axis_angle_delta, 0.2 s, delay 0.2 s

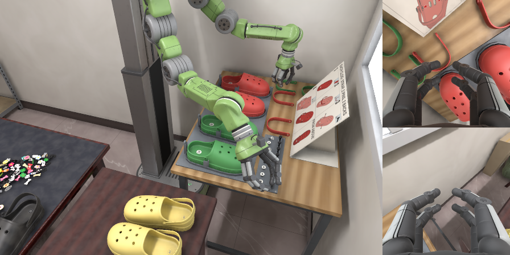R 581 -585 238, 63 -48 -61, -65 -76 -8, 21, tips 18 -19 147, 18 19 147, -18 19 147, -18 -19 147. L 554 183 115, 0 0 -100, -61 -79 0, 22, tips 18 19 146, 18 -19 146, -18 -19 147, -18 19 147. Base. Camera 557 -1125 898, -27 70 -66, 94 34 -3

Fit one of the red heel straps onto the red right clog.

right position: 0.0 0.0 -0.3; gripper: 2.2; thumb: 0.0 0.0 0.0; index: 0.0 0.0 0.0; middle: 0.0 0.0 0.0; ring: 0.0 0.0 0.0
left position: 0.0 0.0 -0.3; rotation: 0.41 0.60 0.69 0.4; gripper: 2.2; thumb: 0.0 0.0 0.0; index: 0.0 0.1 0.0; middle: 0.0 0.0 0.0; ring: 0.0 0.0 0.0
base: 0.0 0.0 0.0
